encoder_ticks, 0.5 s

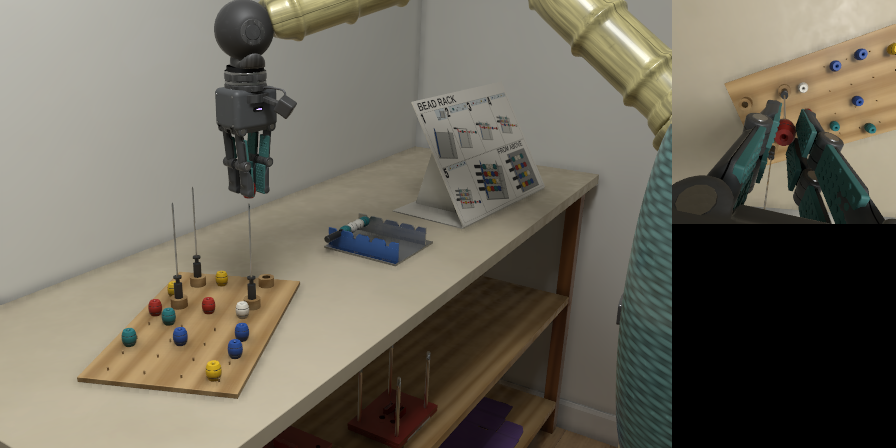R joints 130 17 56 89 -50 -74 70, 768 20 225, 0 0 -100, 26 97 0, 18. Torso joints 558. Base. Camera 97 914 541, 47 -82 -33, -87 -50 1
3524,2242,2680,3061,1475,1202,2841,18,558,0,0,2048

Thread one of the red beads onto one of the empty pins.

3479,2240,2659,3092,1433,1266,2867,0,558,0,0,2048
